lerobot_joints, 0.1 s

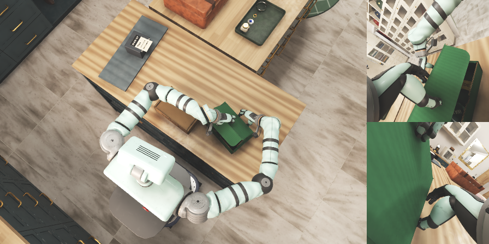R joints 73 53 -64 66 144 -73 -33, 581 -181 65, -12 16 -98, 34 93 11, 50, tips 12 8 105, 18 70 105, 3 70 105. L joints 89 25 -60 98 83 -89 74, 474 -116 177, 4 -4 -100, -74 67 -6, 54, tips 13 -6 104, 18 -73 105, 3 -72 105. Torso joints 256. Base. Camera 95 -203 1444, 20 20 -96, 59 -80 -4
{"right_j1.pos": 72.5, "right_j2.pos": 53.2, "right_j3.pos": -64.2, "right_j4.pos": 66.0, "right_j5.pos": 143.7, "right_j6.pos": -72.8, "right_j7.pos": -32.7, "right_grip.pos": 62, "right_thumb_x.pos": 12.5, "right_thumb_y.pos": 7.8, "right_thumb_z.pos": 104.5, "right_index_x.pos": 17.8, "right_index_y.pos": 70.5, "right_index_z.pos": 105.2, "right_middle_x.pos": 3.3, "right_middle_y.pos": 70.3, "right_middle_z.pos": 105.4, "left_j1.pos": 89.0, "left_j2.pos": 24.6, "left_j3.pos": -59.7, "left_j4.pos": 97.6, "left_j5.pos": 83.2, "left_j6.pos": -89.1, "left_j7.pos": 74.1, "left_grip.pos": 67, "left_thumb_x.pos": 12.6, "left_thumb_y.pos": -6.5, "left_thumb_z.pos": 104.5, "left_index_x.pos": 17.7, "left_index_y.pos": -73.1, "left_index_z.pos": 105.3, "left_middle_x.pos": 3.3, "left_middle_y.pos": -72.3, "left_middle_z.pos": 105.0, "t1.pos": 255.7, "forward.pos": 0.0, "left.pos": 0.0, "turn_left.pos": 0.0}

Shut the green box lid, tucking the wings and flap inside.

{"right_j1.pos": 72.6, "right_j2.pos": 53.1, "right_j3.pos": -64.1, "right_j4.pos": 65.9, "right_j5.pos": 143.7, "right_j6.pos": -72.8, "right_j7.pos": -32.7, "right_grip.pos": 62, "right_thumb_x.pos": 12.0, "right_thumb_y.pos": 8.1, "right_thumb_z.pos": 104.5, "right_index_x.pos": 17.7, "right_index_y.pos": 70.2, "right_index_z.pos": 105.2, "right_middle_x.pos": 3.3, "right_middle_y.pos": 70.5, "right_middle_z.pos": 105.4, "left_j1.pos": 88.5, "left_j2.pos": 24.8, "left_j3.pos": -59.7, "left_j4.pos": 98.3, "left_j5.pos": 82.1, "left_j6.pos": -88.7, "left_j7.pos": 74.3, "left_grip.pos": 63, "left_thumb_x.pos": 12.5, "left_thumb_y.pos": -8.4, "left_thumb_z.pos": 105.3, "left_index_x.pos": 16.9, "left_index_y.pos": -71.0, "left_index_z.pos": 106.1, "left_middle_x.pos": 3.3, "left_middle_y.pos": -72.1, "left_middle_z.pos": 105.0, "t1.pos": 255.6, "forward.pos": -0.1, "left.pos": 0.2, "turn_left.pos": 0.0}
